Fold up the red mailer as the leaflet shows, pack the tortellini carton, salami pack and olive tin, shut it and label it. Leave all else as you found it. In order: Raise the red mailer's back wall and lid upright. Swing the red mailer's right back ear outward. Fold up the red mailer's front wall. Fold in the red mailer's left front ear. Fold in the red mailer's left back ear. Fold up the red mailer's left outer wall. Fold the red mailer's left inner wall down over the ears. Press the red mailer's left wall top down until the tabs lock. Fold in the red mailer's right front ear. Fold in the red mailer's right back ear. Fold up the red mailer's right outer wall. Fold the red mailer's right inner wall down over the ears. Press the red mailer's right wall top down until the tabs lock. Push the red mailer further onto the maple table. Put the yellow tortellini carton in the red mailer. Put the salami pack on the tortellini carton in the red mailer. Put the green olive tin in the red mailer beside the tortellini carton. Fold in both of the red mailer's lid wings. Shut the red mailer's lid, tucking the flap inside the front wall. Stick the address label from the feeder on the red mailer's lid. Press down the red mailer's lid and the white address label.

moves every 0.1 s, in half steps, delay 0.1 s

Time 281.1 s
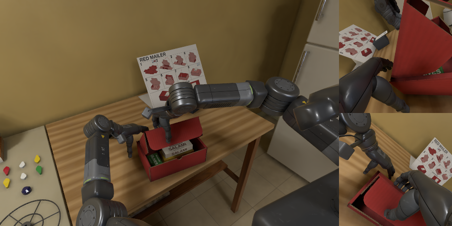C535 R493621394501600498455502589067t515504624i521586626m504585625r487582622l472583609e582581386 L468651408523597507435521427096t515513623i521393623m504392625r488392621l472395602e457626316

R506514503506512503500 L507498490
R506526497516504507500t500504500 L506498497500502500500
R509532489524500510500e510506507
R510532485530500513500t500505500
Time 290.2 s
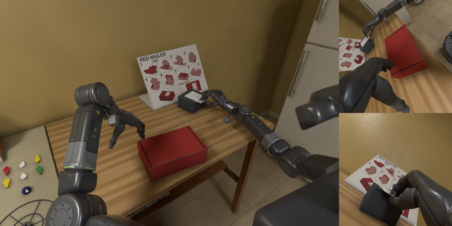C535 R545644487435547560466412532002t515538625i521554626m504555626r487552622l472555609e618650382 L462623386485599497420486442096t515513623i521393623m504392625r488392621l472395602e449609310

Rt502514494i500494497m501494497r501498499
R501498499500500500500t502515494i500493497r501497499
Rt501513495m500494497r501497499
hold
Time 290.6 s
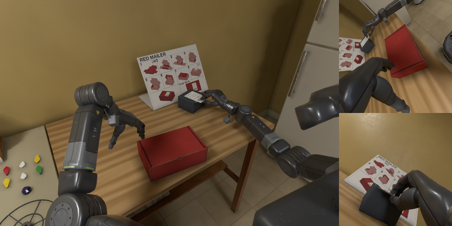C535 R545644487436547560466412532000t515541624i521554625m504554626r488552622l473551609e618650382 L462623386485599497420486442096t515513623i521393623m504392625r488392621l472395602e449609310

Rt501512496r500496498
Re514494509
Re525488511
Re527484513
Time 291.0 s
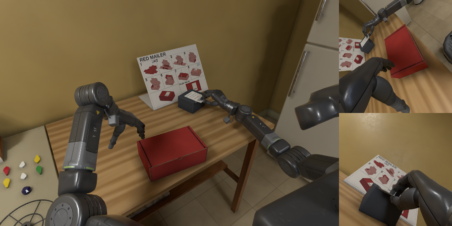C535 R545644487436547560466412532000t515541624i521553625m504554626r487552622l473551609e619650383 L462623386485599497420486442096t515513623i521393623m504392625r488392621l472395602e449609310

Re523484511
Re520486511
Re517486511
Re515486510
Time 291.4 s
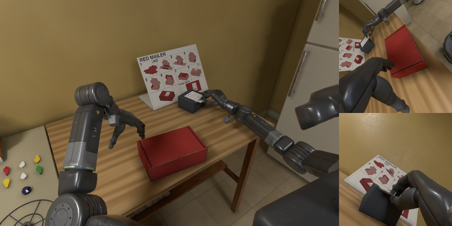C535 R545644487436547560466412532000t515541624i521553625m504554626r487552622l473551609e625646386 L462623386485599497420486442096t515513623i521393623m504392625r488392621l472395602e449609310

R501498499
R500486500e511484511
R499472501
R494458506
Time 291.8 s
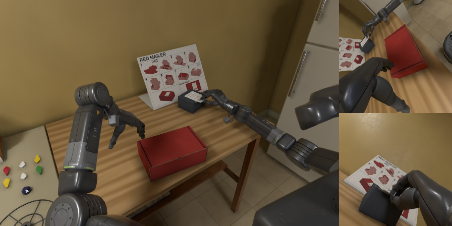C535 R545642487436547560465412532000t515541624i521553625m504553625r487551622l473551609e628643388 L462623386485599497420486442096t515513623i521393623m504392625r488392621l472395602e449609310

R490450510
R484442515
R483436514
R483418506
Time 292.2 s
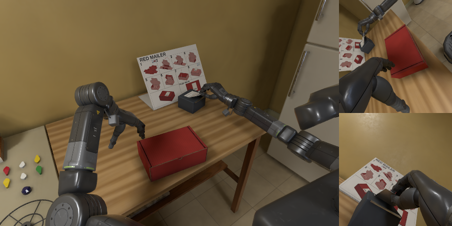C535 R542631490436547560466412532000t515542624i521553625m504553625r488548620l473551609e627635392 L462623386485599497420486442096t515513623i521393623m504392625r488392621l472395602e449609310

R483414489500502500500
R478434452500508500500
R469466415500512500500
R465488397500512500500
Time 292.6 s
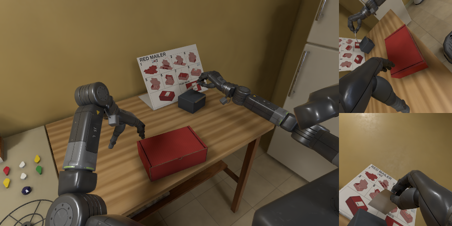C535 R537617484438547563467412534000t515542624i521553625m504553625r488548620l473551609e635626395 L462623386485599497420486442096t515513623i521393623m504392625r488392621l472395602e449609310

R464494395500512500500
R463498394500512500500e504510496
R463498397500512500500e490512496
R463496397500512500500e477518497
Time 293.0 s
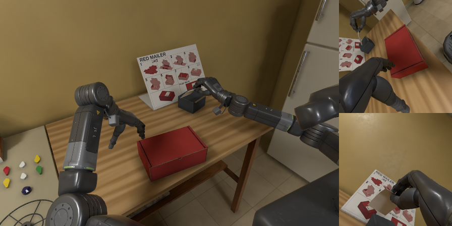C535 R530616462444547568470412537000t515542624i521553625m504553625r488548620l473551609e637628394 L462623386485599497420486442096t515513623i521393623m504392625r488392621l472395602e449609310

R464496398500514500500e466522497
R464500398500514500500e456524495
R464496398500512500500e445524493
R464496398500512500500e436524490
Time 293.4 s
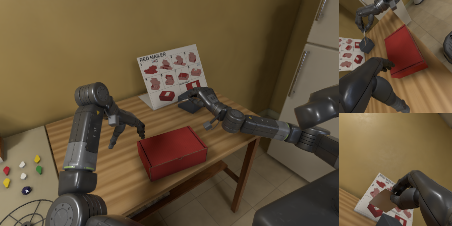C535 R522616441451547573474412539000t515542624i521553625m504553625r488548620l473551609e628633393 L462623386485599497420486442096t515513623i521393623m504392625r488392621l472395602e449609310

R464498395500514500500e425524487
R464498398501514499500e419524484
R465498399501514499500e414522478
R465498399500514500500e408518473
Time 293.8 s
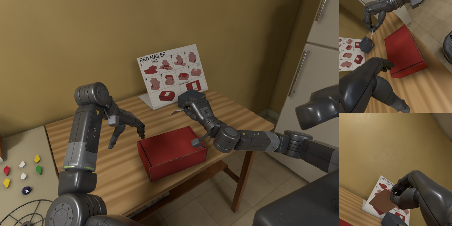C535 R514616419458547578477412541000t515542624i521553625m504553625r488548620l473551609e611638390 L461623386485599497420486442096t515513623i521393623m504392625r488392621l472395602e449609310

R467502404500512500500e413516468
R475514423500510500500t501510496i499493497m500496499r500501501e434518467
R486520452500506500500e461516474
R496514476e482508487
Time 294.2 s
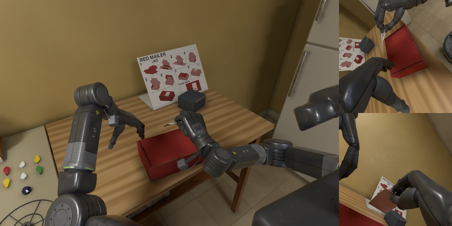C535 R507618401465547581481412543000t515542624i521553625m504553626r488549621l473551609e597642383 L461623386485599497420486442096t515513623i521393623m504392625r488392621l472395602e449609310

hold
hold
hold
R500512500500502500500 L539496520
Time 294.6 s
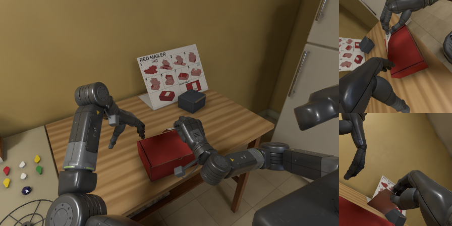C535 R507620399465547581481412543000t515542623i521553625m503553626r488549621l473551609e597642383 L462623386485599497420486442096t515513623i521393623m504392625r488392621l472395602e449609310

R500526497500504500500 L577498544
R503530494 L599498557
R507526493 L596498554
R509526486 L594496553
